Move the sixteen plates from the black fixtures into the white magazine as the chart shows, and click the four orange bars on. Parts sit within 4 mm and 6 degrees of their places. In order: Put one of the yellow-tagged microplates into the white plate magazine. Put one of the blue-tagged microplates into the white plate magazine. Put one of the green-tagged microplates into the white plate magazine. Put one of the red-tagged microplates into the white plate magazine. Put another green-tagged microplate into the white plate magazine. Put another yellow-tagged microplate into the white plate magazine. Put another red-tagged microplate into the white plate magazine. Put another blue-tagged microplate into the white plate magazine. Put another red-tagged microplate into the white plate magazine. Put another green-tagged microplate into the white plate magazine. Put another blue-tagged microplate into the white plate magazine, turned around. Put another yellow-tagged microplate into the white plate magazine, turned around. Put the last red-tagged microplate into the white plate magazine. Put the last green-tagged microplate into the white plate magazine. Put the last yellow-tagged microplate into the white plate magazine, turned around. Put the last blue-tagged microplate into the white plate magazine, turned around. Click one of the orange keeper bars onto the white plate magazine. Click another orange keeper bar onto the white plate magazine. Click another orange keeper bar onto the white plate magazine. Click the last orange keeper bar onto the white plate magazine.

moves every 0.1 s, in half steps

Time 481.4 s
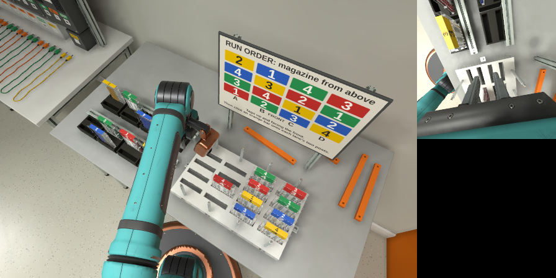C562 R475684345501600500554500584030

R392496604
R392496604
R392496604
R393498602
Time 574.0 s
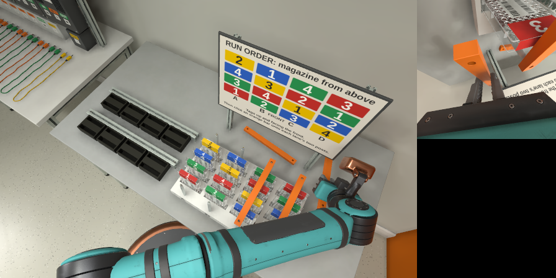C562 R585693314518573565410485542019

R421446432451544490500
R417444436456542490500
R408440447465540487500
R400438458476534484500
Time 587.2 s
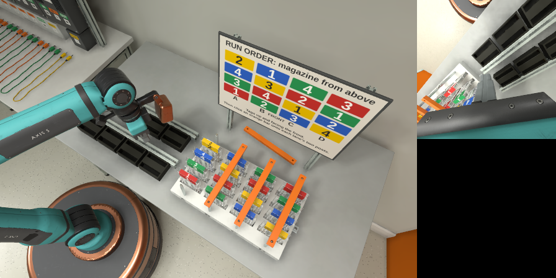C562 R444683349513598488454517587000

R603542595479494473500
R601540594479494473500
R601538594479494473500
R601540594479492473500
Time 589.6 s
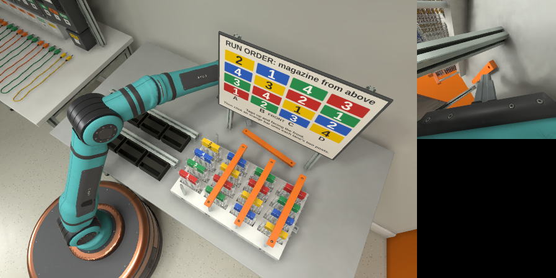C562 R534719380523560423488580559000

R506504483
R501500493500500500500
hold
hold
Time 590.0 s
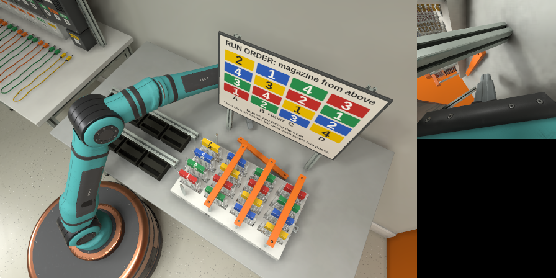C562 R535720378523560423489580559000

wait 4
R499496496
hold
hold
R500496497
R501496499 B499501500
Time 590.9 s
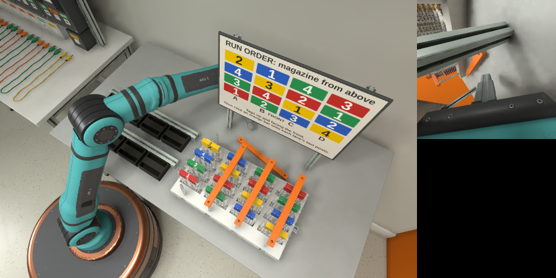C562 R535720378523560423489580559000

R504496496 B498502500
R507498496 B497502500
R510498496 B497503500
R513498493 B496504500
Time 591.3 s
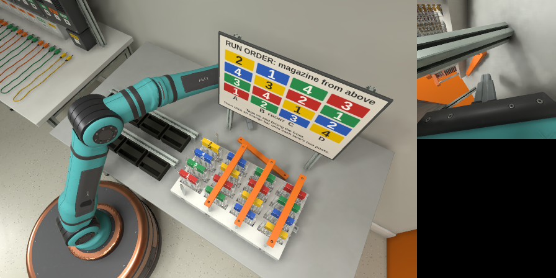C562 R535720378523560423489580559000

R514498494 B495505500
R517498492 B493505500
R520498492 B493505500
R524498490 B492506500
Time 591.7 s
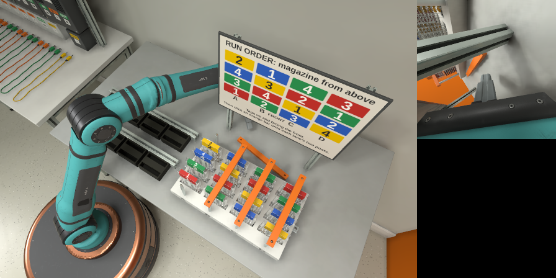C562 R535720378523560423489580559000

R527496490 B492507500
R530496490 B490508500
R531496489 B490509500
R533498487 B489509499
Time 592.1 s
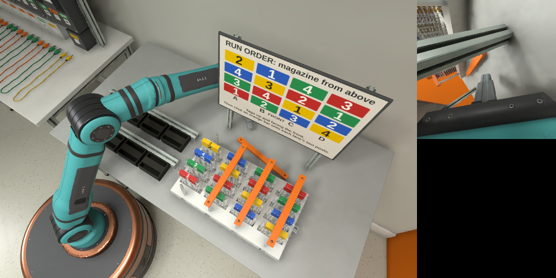C562 R535720378523560423488580559000

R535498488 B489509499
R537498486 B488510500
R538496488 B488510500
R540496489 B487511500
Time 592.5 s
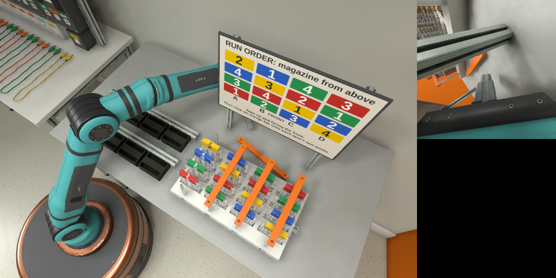C562 R535720378523560423489580559000

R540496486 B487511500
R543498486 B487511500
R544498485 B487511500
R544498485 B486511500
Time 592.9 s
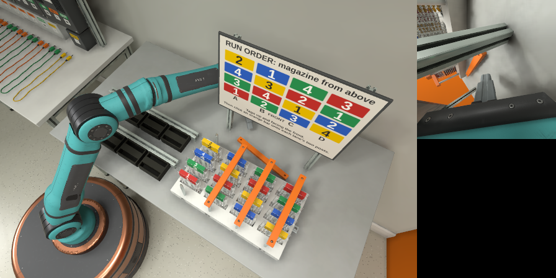C562 R535720378523560423489580559000

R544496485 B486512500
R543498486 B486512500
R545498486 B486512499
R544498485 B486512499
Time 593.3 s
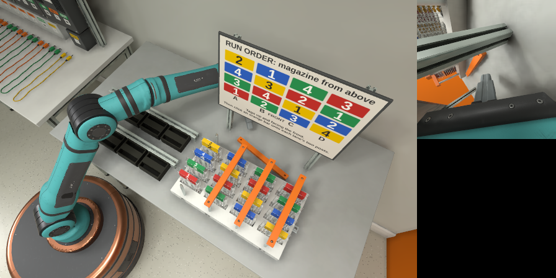C562 R535720378523560423489580559000

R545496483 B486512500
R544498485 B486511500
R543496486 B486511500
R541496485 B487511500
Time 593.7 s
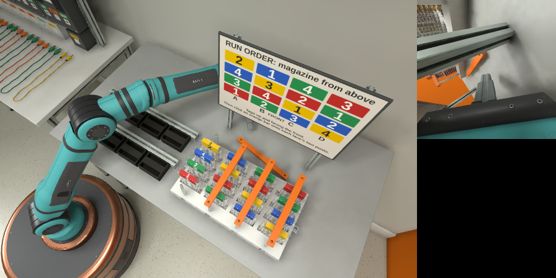C562 R535720378523560423489580559000

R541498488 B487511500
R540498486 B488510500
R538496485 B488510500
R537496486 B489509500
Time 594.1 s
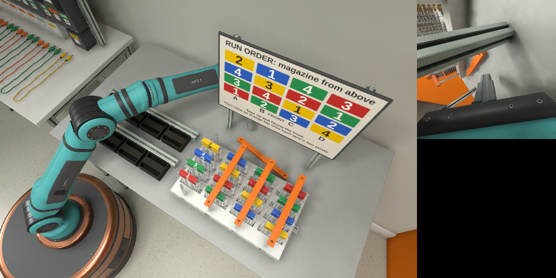C562 R535720378523560423489580559000

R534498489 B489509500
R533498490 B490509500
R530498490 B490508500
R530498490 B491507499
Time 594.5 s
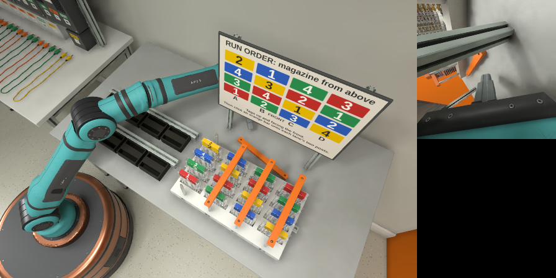C562 R535720378523560423489580559000

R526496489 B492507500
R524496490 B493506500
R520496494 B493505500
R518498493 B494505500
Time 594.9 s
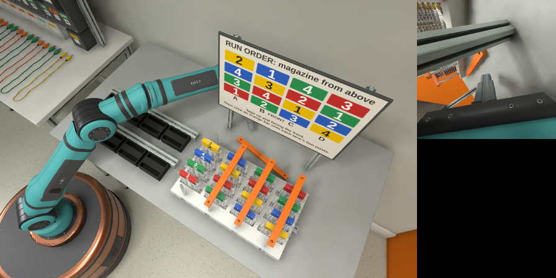C562 R536720377523560423489580559000

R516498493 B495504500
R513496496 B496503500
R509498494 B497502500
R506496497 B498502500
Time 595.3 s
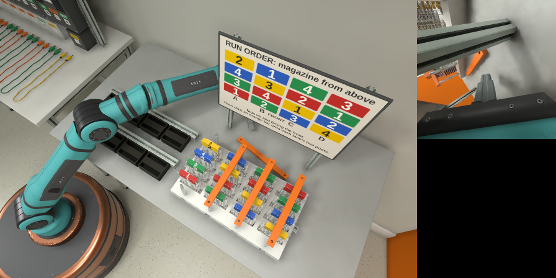C562 R536720377523560423489580559000

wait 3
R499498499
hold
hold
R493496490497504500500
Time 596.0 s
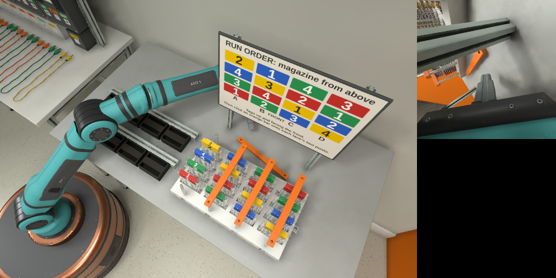C562 R536720377523560423489580559000

R487496479494506500500
R482498467493510501500
R479498462490512501500
R478498460489514503500
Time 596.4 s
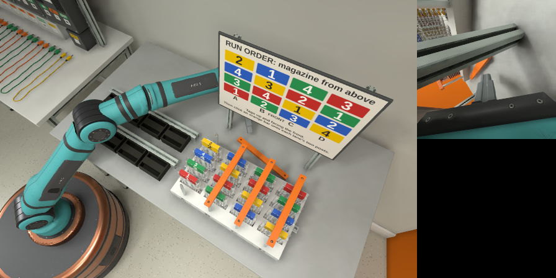C562 R534720373518557420491582556000

R478498460489514503500
R478498460489514503500
R478496460490514501500
R478496463490514501500
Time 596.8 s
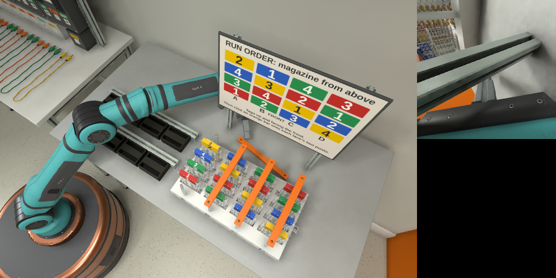C562 R530720367511552415494585552000

R480496469490512501500
R487498479
R492498489
hold
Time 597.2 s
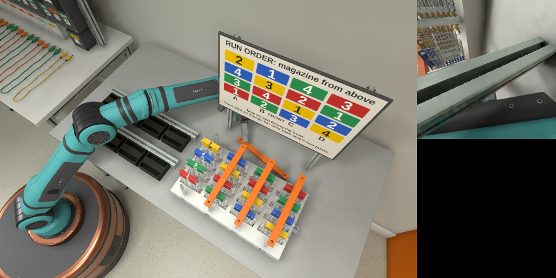C562 R529720363508549413496587549000

hold
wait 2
R499504499
R499508499
R499512499
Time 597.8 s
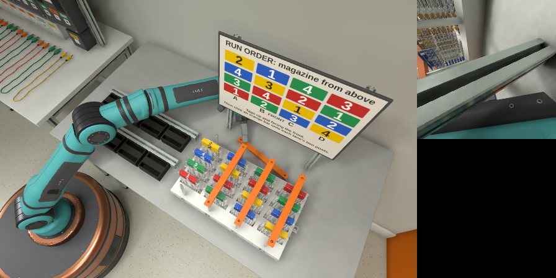C562 R528721363507549413496587549000

R499510501
R499504507506500500500
R500504514511500500500
R501504527518498502500
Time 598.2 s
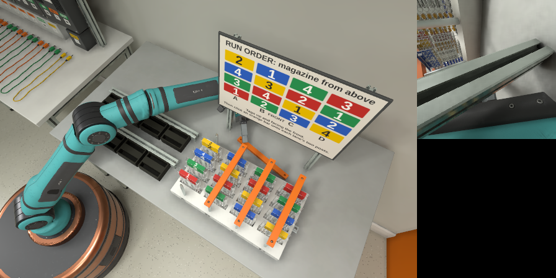C562 R529721364507550414496586550000

R503504534525498503500
R503506540528496503500
R501506541530496504500
R501506544530496504500
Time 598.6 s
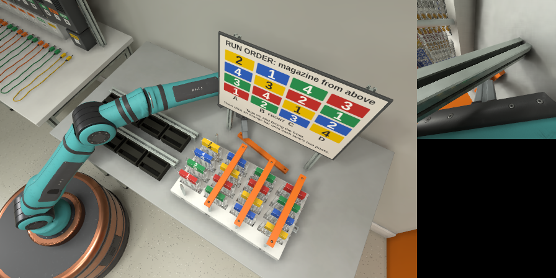C562 R529722369508561421494579561000

R501506544530496504500
R501506541528496503500
R500506540527498502500
R498506533523498503500
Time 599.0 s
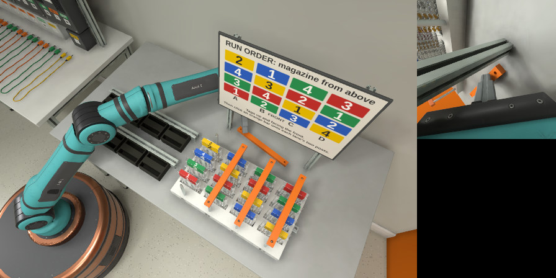C562 R529722376508572432492569572000

R498506527520498503500
R498504518
hold
hold
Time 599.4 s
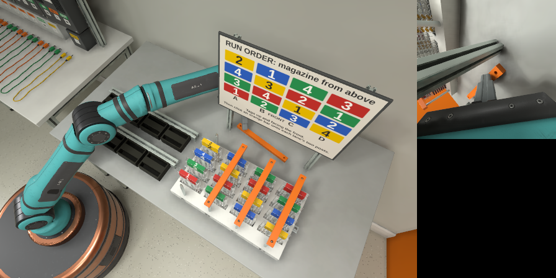C562 R529722379508578437490563577000

hold
hold
R499504507506500500500
R497506517513500502500
R494506531520500503500
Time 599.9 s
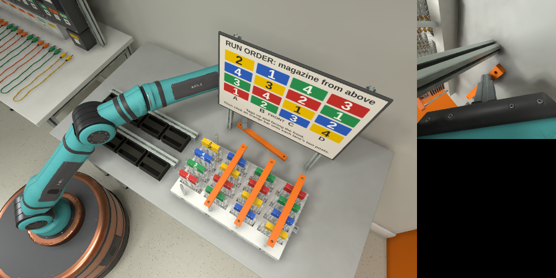C562 R529722381508580440490560579000

R491506542524500504500
R486506551527500504500
R481506558527500504500
R477506562527502504500
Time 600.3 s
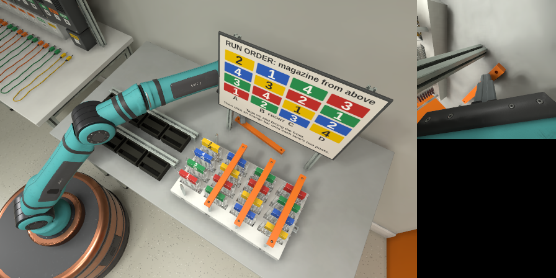C562 R527722388506587451489549587000

R473506563525504503500
R467506566525504503500
R461506566523504503500
R453506566520504503500
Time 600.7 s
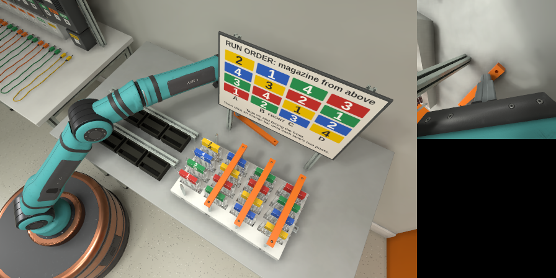C562 R523723399504593463491538592000

R446506568516504502500
R437506567513502502500
R427506566510502501500
R422506563
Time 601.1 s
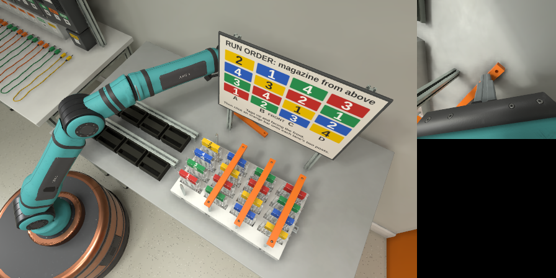C562 R513723409503595469492532595000

R418506562
R413506560
R412504559499500501500
R411504557
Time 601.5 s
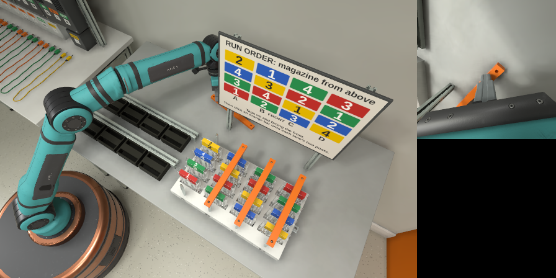C562 R502723417503595469492531595000

R412504556
R412504556
R412504556499500501500
R415504556
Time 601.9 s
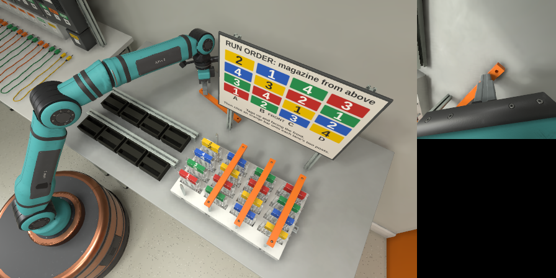C562 R487723427503595468492532594000

R418504553
R429504545
R442504535500500500500
R462504521
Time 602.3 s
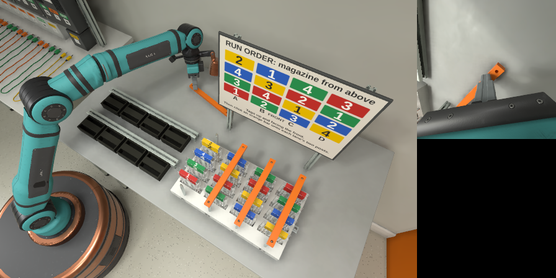C562 R477723434503594467492533594000

R479502510
R490492504
R496480501
R497478500
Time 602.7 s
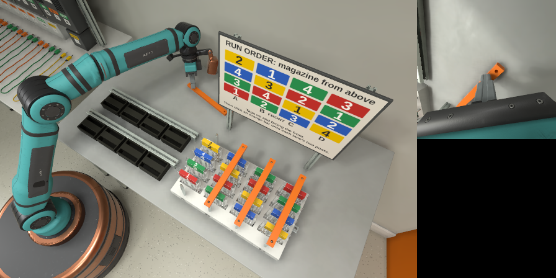C562 R475722436503594467492533594000

hold
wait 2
R500496497
hold
hold
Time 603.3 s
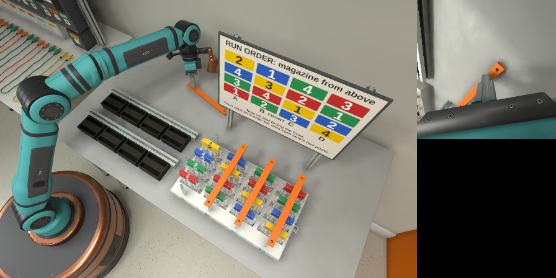C562 R475720436503594467492533594000

R506490492507514501536
R513484487514530500500
R526480475521550499500
R533480468527564496500
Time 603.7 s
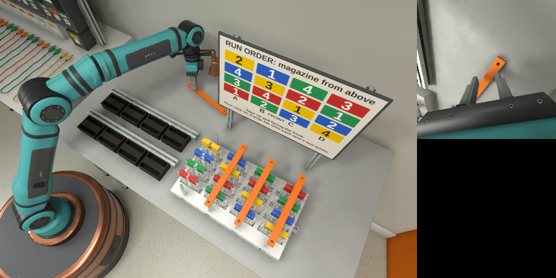C562 R478718434498597474508526596036

R541484459528574495500
R546490458530578493500
R548500455527578490500
R547508456524574487500
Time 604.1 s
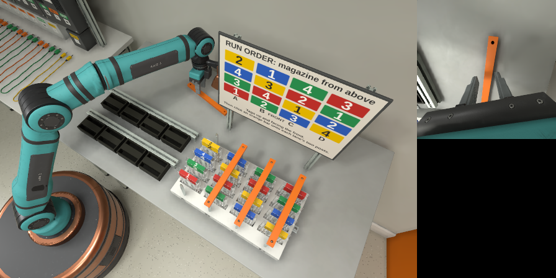C562 R485718427495599491548510587036

R538512465518560487500
R528514472513544490500
R516510485509526494500
R507506490
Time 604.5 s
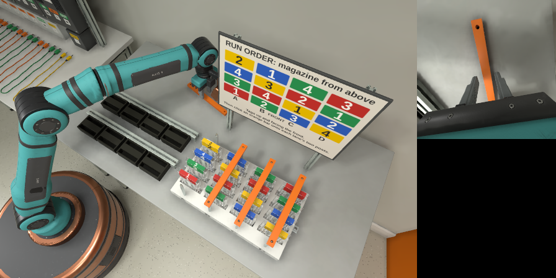C562 R490720423499600499568502573036

R501500496501504499500
hold
R499498499
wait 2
R501510496501504499500
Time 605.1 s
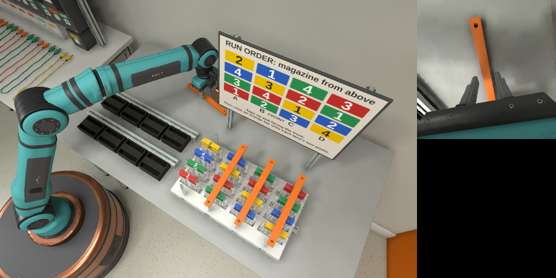C562 R490720423499600499569501573036

R504522493501508499500
R504532493501508499500
R503534494
R500524497
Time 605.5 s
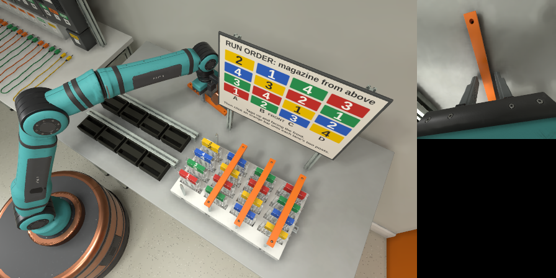C562 R490725422500600500571500570036

R499512499501502499464
R499502499
R499498499500500500500
hold
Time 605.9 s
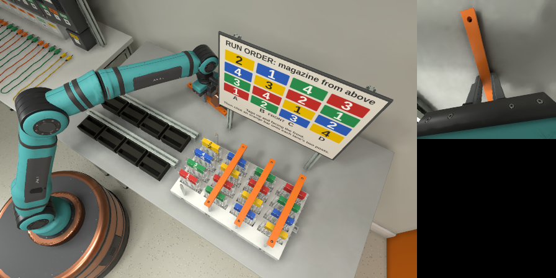C562 R490727422500600500572500570019

R499494499500500500500
R497476494500502497500
R494454489499508493500
R489428472493520484500
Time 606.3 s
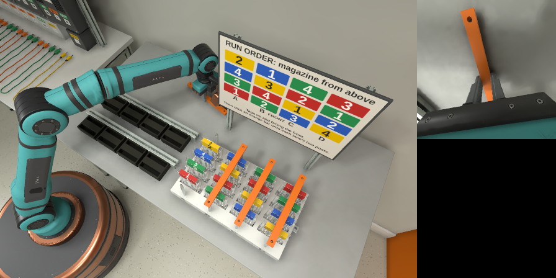C562 R490725422500600500572500569019

R485414453489532474500
R479414433483544469500
R479420419482552467500
R479428408483554474500
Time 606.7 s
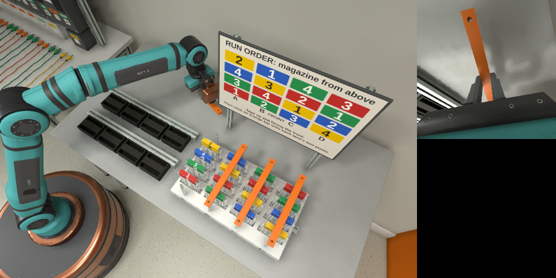C562 R488712413514599491584493553019

R482432397486556483500
R485432383489556491500
R488432374493556499500
R491434368499554501500
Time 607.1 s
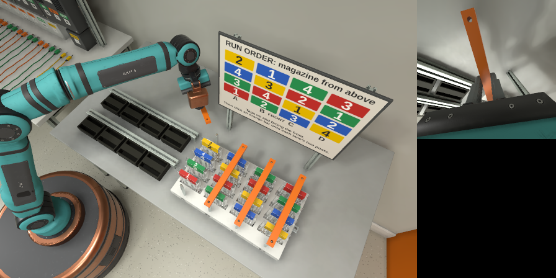C562 R485701397517596480596488526019

R492438367504552504500
R495440367508550506500
R497444368513548507500
R499446371514546506500
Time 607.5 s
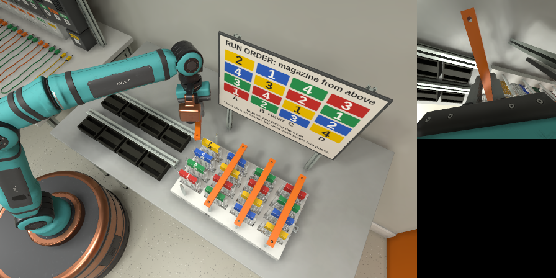C562 R484692376509598480600491498019

R499448374516544504500
R501450376516544504500
R502456377518544504500
R504462373520546503500
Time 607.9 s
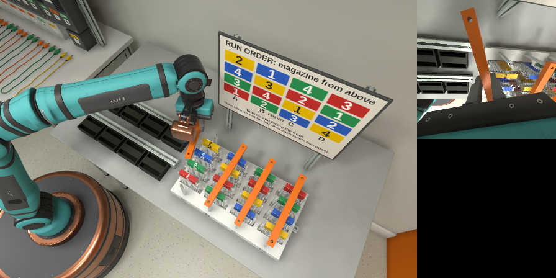C562 R485685356502599488596494473019

R505468371521548502500
R504488384517544500500
R503512407514536500500
R502532442508522500500
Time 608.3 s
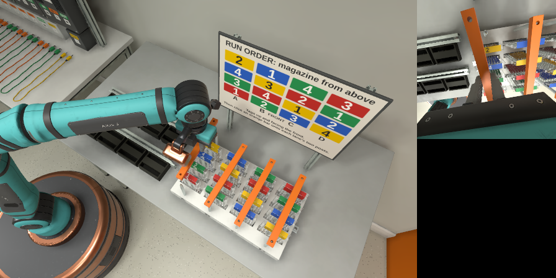C562 R485682337500600498587499450019

R499538470
R497526489
R497512497500502500500
R497502500
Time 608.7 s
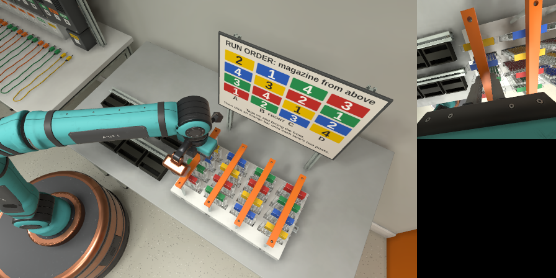C562 R486688333500600500584500446019

hold
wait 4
R496496504
hold
hold
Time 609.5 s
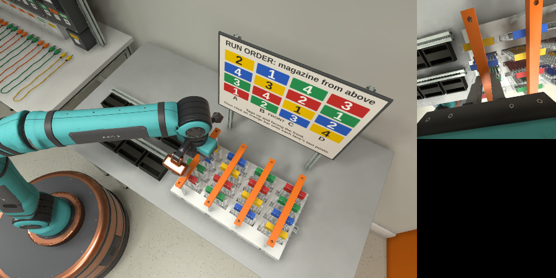C562 R486688334500600500584500446019

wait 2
R500498503
R501498504
R501502504
R499508504
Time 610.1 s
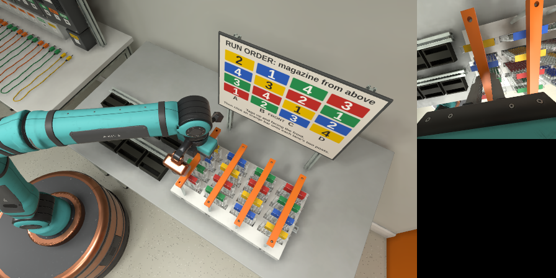C562 R486688334500600500584500446019

R497514503
R496518501
R497514500
hold
